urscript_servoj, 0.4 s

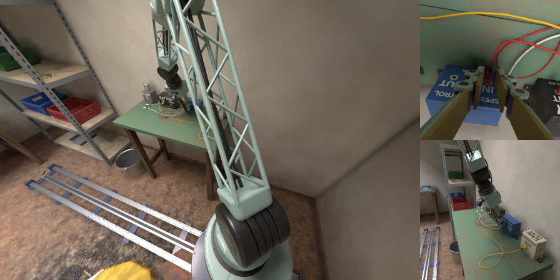R joints 23 37 104 -40 27 80, 777 -423 62, 15 -38 -91, 93 37 0, 24. Torso joints 36. Base. Camera 34 149 628, 47 -53 -70, -75 -66 0
servoj([0.4015, 0.6519, 1.8217, -0.7002, 0.4640, 1.3926])
rq_move(221)
set_torso([0.036])
set_base([0.000, 0.000, 0.0000])

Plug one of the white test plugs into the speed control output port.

servoj([0.3926, 0.6247, 1.8270, -0.6732, 0.4766, 1.3541])
set_base([0.000, 0.000, -0.0006])
